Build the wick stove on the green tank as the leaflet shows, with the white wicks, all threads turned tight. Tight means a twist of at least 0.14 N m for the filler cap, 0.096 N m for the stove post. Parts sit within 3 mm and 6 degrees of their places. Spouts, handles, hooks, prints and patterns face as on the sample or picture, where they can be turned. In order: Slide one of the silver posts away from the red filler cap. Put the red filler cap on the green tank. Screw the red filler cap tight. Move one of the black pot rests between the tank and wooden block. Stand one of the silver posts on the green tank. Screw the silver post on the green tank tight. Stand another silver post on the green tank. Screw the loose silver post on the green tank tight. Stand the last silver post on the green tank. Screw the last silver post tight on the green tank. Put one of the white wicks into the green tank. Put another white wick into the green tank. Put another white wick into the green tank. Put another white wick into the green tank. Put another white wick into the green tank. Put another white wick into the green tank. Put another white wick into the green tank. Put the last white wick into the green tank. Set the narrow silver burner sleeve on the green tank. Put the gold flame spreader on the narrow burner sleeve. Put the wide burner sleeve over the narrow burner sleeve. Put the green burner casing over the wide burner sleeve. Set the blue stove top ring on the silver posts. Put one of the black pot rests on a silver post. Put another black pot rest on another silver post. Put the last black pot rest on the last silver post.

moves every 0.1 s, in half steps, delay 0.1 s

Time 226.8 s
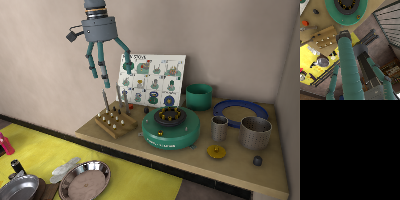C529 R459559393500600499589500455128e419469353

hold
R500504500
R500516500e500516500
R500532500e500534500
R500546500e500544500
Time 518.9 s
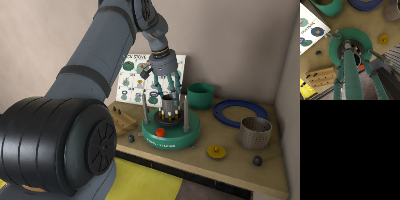C529 R514593416517597516593489466072e486505349

R498500500500500500510
hold
R500500500
hold
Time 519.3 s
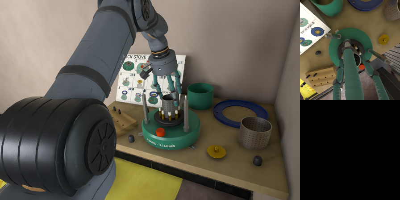C529 R514593416518597516593489466082e486505349

R500498500
R498482498
R496464497
R497454495
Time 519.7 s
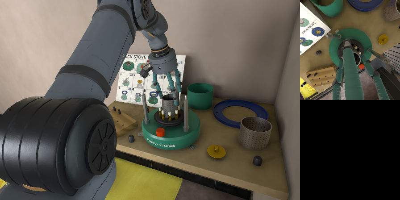C529 R513590416518597516593489466083e486503349

R501456496500500500460
R521464495500506500460
R546474490500512502460
R573490480502520502460
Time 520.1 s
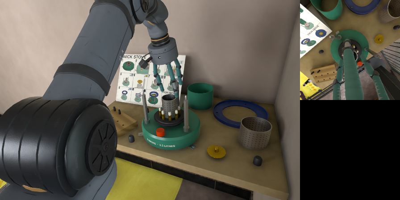C529 R516582415518597516592489463076e486501347

R591504468502528502460
R589522454502532502500
R578536444502532502500
R561550436500532502500
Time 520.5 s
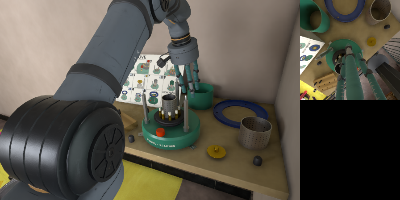C529 R534584406519597513583491445041e496501344

R550560430498532500500
R536568426498532500500e510496487
R526572427498530500500
R516574428496528497500
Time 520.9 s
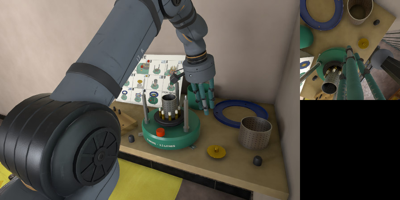C529 R544598391521598508568491427032e501500340

R514578429496528497500
R515578437496528497500
R516576446496526497500
R515560464498522498500
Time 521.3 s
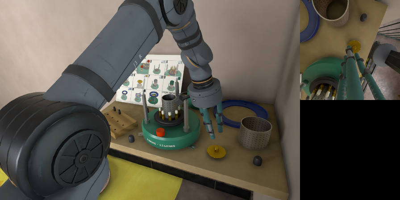C529 R547615377523597501551489415032e503503340

R517540480500516498500
R511518491500508498500
hold
R500500500
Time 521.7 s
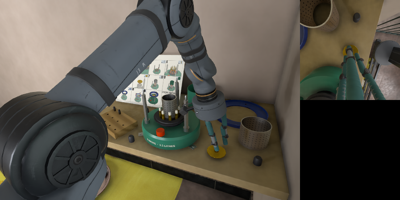C529 R550622373524597498542488410032e506509341

hold
hold
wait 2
R500510500
R502522500500502502500
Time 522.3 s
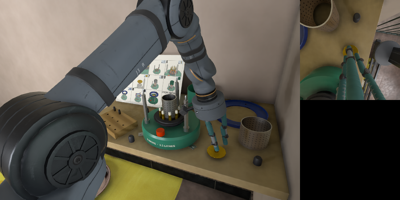C529 R550622373524597498542488410032e506509341

R502528500
R504522501500500500500
R502512498
R500504500
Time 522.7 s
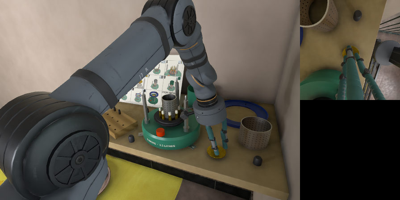C529 R550627373523597498542488410032e508513342

hold
R500500500500500500478
hold
hold
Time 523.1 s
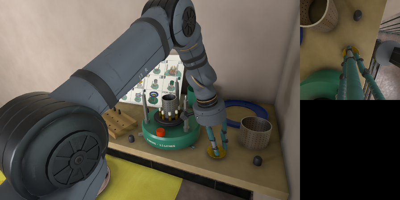C529 R550628373524597498542488410028e508513342

R500500500
hold
hold
hold
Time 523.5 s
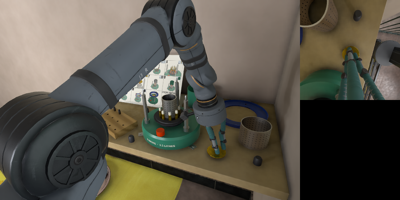C529 R550628373524597498542488410019e508513342

hold
R500496500
R500480502
R499456504504498499500
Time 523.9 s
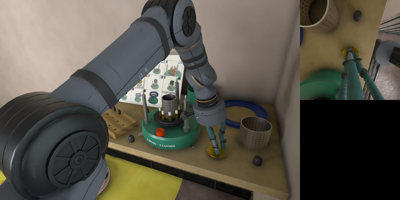C529 R550627373524597498542488410019e508513342

R496430514509492495500
R492410527513488494500
R490404541511488495500
R489406551506488497500
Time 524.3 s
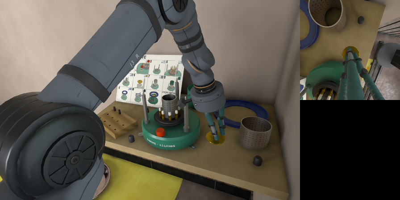C529 R549608378527596508548493413019e502499337

R486412561503488496500
R479416564500490498500
R471422567498490500500
R464428570496490501500
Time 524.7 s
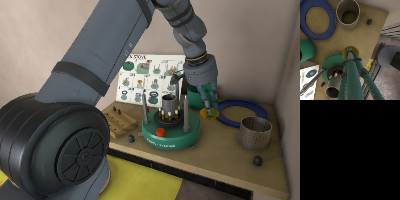C529 R545590392528596510555493417019e497495338

R452438570494492503500
R440450567492492503500
R425466562492492503500
R416484553494492503500
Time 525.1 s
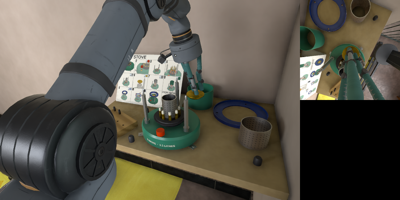C529 R532579406525597506560489421019e493503347

R408504540495494503500
R410516526496496501500
R429520515498496502500
R453516508
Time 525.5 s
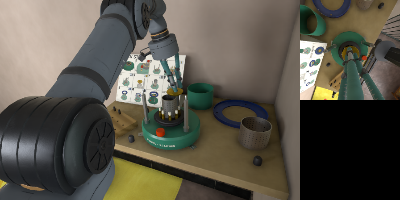C529 R515580412524597504563488423019e485509352

R480510501
R494504499500500500500
hold
R500498500
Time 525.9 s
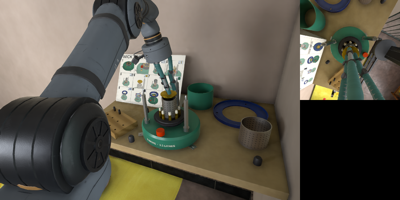C529 R511582413523597504564488424019e482509352

hold
hold
hold
R500508500
R500516500
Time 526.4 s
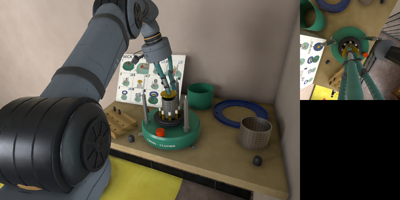C529 R511583413523597504564488424019e482509352

R500520500498500498500
R500516500
R500510500
hold
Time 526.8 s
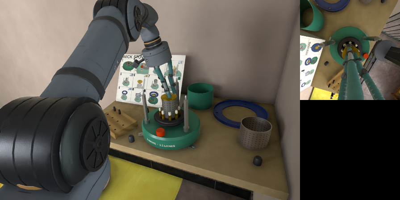C529 R511586413524597503563487424019e481510353

hold
R500500500500500500510
R500500500500500500508
hold
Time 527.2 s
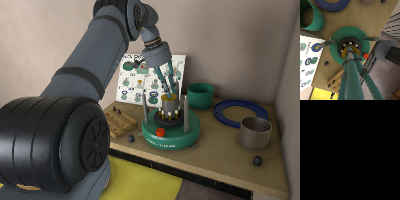C529 R511586413524597503564487424026e481510353

hold
R498490500
R496474499
R498468500500500500540
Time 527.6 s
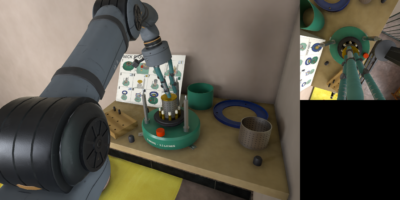C529 R511585413524597503564487424027e481510353

R504474499502500500540
R521488497502502500540
R545500496504504501540
R570512493508504503540
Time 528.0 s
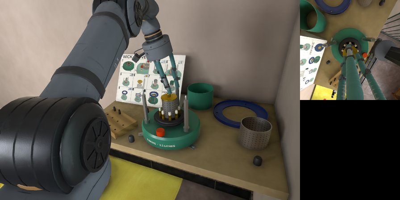C529 R514580413524597505563488423042e482508352

R588522490512506504540
R595530483512508504540
R596534477510508503540
R591536472509508505540
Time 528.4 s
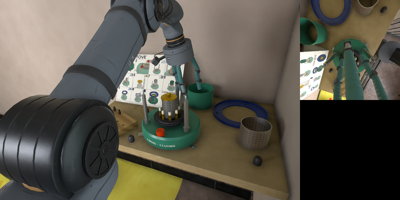C529 R532585409522597510559495420078e493506348

R587538466509508505540
R586538459509508505537
R583540453507508505500
R580542448505508505500
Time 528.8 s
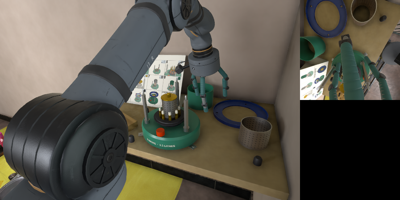C529 R551594401519597515554502416114e506506342

R574544446505508505500
R572544443505508505500
R573544441503508505500
R574544444503508505500
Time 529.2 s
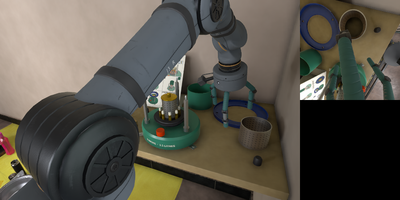C529 R567603389516597518549507413128e518507336

R572542449503506505500
R562536460503504505500
R546526474504504503500
R528514488
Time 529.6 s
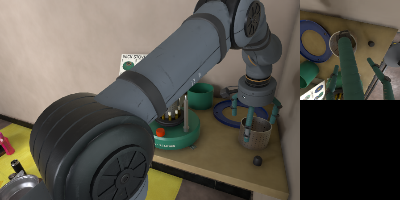C529 R582612378513597519545512411128e532515329

R511504495
hold
hold
hold
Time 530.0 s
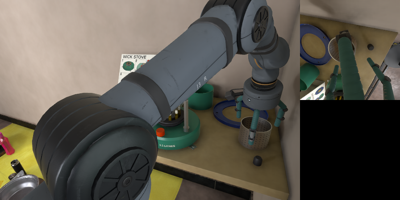C529 R583613378514597520544512411128e533515328

hold
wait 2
R500512502
R502524502500500502500
R502532502
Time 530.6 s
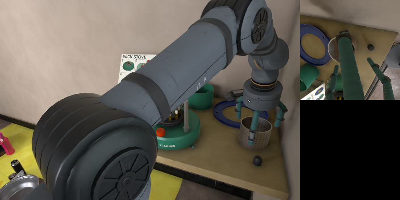C529 R583615378514597520544512411128e533516328

R502530502
R499526504
R499522504
R502514502
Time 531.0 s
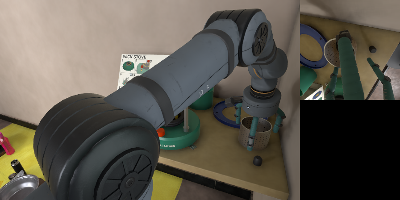C529 R584621378513597519544512411128e535521329

hold
hold
R500498500500500500483
hold
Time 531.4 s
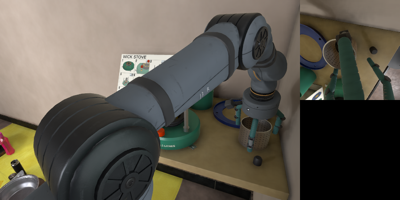C529 R584622379513597520544512411128e535523329

hold
hold
hold
hold
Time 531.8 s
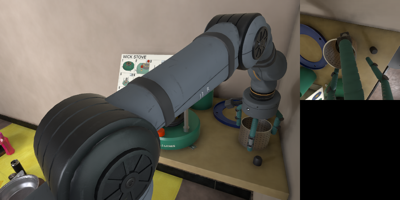C529 R584622379513597520544512411120e535523330

hold
hold
R500498500
R498480502
R493458505
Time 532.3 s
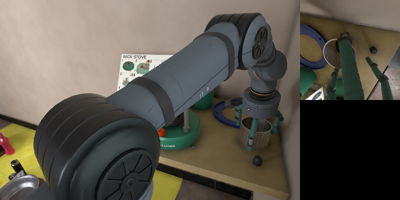C529 R584622379513597519544512411119e535523329

R478434515502498500500e471458502
R462418525502494500500e463446505
R447414531500494500500
R441416534500494500500
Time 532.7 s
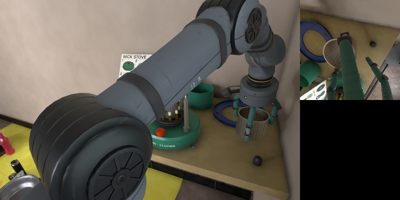C529 R580609382513597521546513412119e530514330

R437420534502494500500
R431424535502492502500
R425430534500492502500
R423434534500492500500
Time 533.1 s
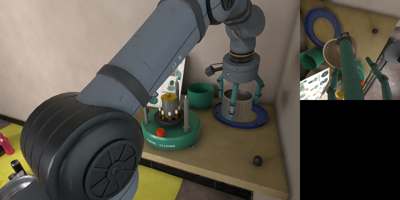C529 R566592389512597523550514415119e520502331

R417440531502492500500
R413444528500490500500
R409448528500490502500
R405454527500490502500
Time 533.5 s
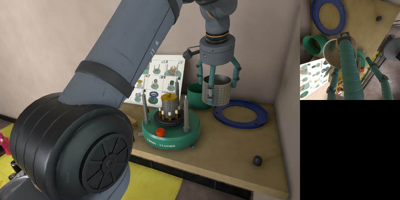C529 R549578396510597524555514418119e508493332

R404464525498492500500
R400468523498492500500
R396478520498490500500
R399488516498490500500
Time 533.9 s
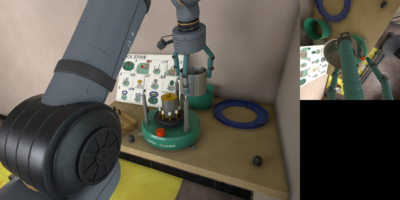C529 R528570402509597523561514422119e495487333

R412502510498492500500
R430512507498494500500
R459524502
R484534502
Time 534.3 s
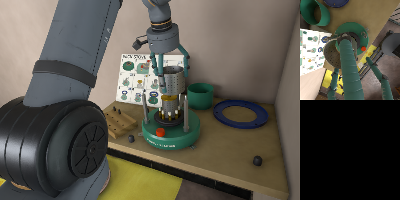C529 R508570405508597522566512425119e482485334

R498556500
R500572500
R500566500
R500546500
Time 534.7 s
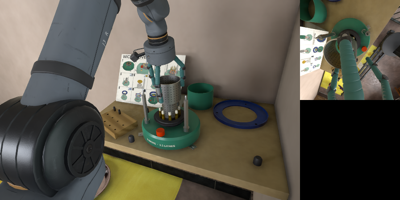C529 R507581405507597522566512425119e483487337

R502522498
hold
R500498500
hold
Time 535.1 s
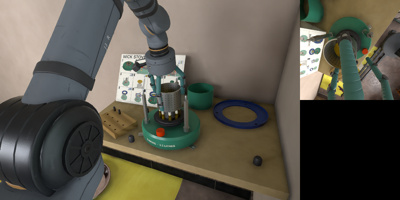C529 R507588405507597522565512425119e483489339

hold
hold
hold
R500508500
R500516502
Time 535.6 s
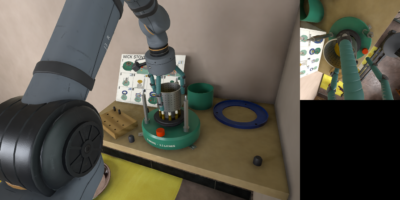C529 R507588405507597522566512425119e483490339

R500520502
R500520500
R498520498
R498522500
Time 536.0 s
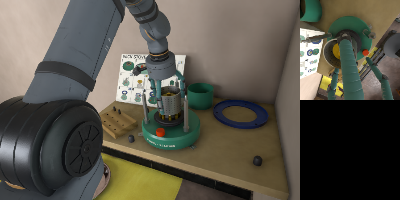C529 R507593405507597522566512425119e484492340

R500522500
R500522500
R500520500
R500520500
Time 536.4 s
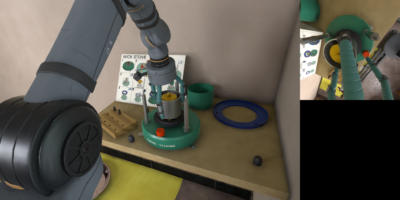C529 R507597405507597522566512425119e484493342

hold
hold
hold
R500500500500500500510
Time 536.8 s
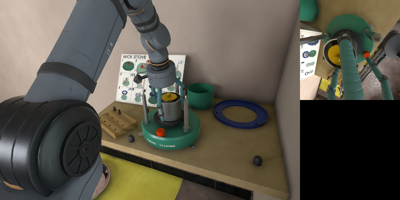C529 R507599405508597522566512426119e484494342

hold
hold
hold
R500498498
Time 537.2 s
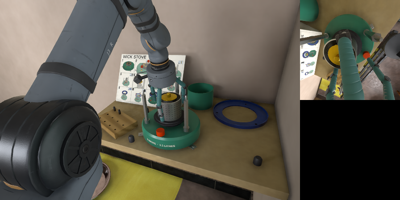C529 R507599405508597522566512426128e484494342

R500482498
R499464496
R499456496
R503456496500502500460
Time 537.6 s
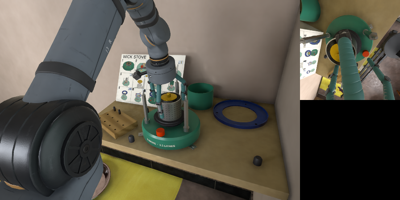C529 R507594404508597523566512425128e484492341

R517456506504508501460
R534456519510516503460
R552456531513524506460
R563458541517528506460
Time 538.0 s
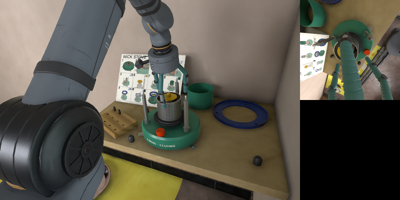C529 R511584407508596527559517421111e485489338

R566466547519530507460
R564474551519530507460
R561482555519530507460
R557490558519530507460
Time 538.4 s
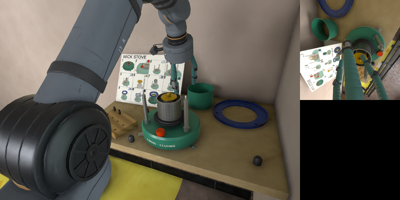C529 R525578417511592537539530413075e492492338

R554500560521530507468
R552510562523528507500
R550520563523528507500
R546530565523528507500
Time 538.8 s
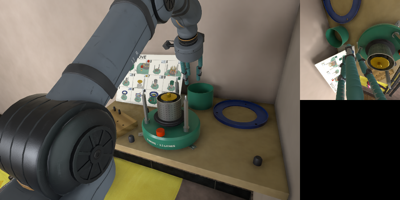C529 R539579431515586548515546413039e500505344

R538544564523528507500
R532554561523528507500
R525566556525526507500
R521574549525526509500
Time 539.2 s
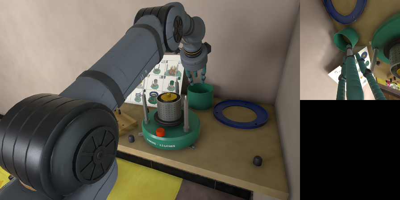C529 R545588442521580557496558419039e502517348

R515580538525524509500
R510580530523522509500
R503564519519518509500
R501544510513512506500
